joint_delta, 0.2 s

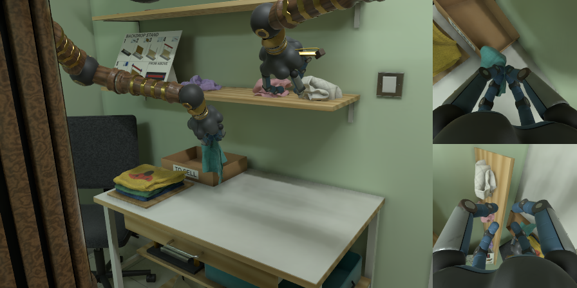R joints 64 92 -106 138 26 -61 -52, 683 -204 478, 77 17 -61, -57 61 -56, 49, tips 0 -34 179, 35 0 179, 0 34 179, -35 0 179. L joints 40 63 -111 108 11 -88 -92, 734 142 242, 69 24 -69, 70 2 71, 4, tips 0 11 182, 12 -2 181, 3 -12 180, -11 2 180. Torso joints 523. Base. Camera -357 -725 617, 76 59 -28, 61 -79 -4

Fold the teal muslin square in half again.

R500500500500500500500501t500501500i500500500m500500500r500500500 L522484498493453508547496t500482489i478502487m497518489r520499487 B500500500
